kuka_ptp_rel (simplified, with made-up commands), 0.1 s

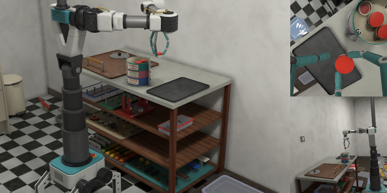R joints 91 61 -88 124 90 -92 41, 492 -258 234, 1 -1 -100, 93 37 0, 48, tips 0 -29 199, 28 15 199, -27 14 199. Torso joints 424. Base. Camera -1442 -1841 995, 69 61 -39, 66 -75 0

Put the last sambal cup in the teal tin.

PTP_REL {A1 0.26, A2 -2.24, A3 0.67, A4 1.84, A5 0.87, A6 -0.38, A7 7.32}
GRIP(33.3)
